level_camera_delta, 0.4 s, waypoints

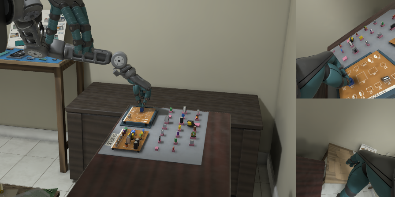R -159 176 814, 0 100 0, 78 0 -62, 96, tips 15 -12 123, 21 106 124, 4 106 125, -13 107 122. L -14 637 1686, 0 100 -1, -99 0 14, 0, tips 15 -42 125, 16 -53 126, 6 -43 68, -10 -41 60. Base. Camera 682, 1 34 94, 100 -2 0

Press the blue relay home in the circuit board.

Rt500500500 L496513500t501495498i501505498m500499500r500500500 B500501500
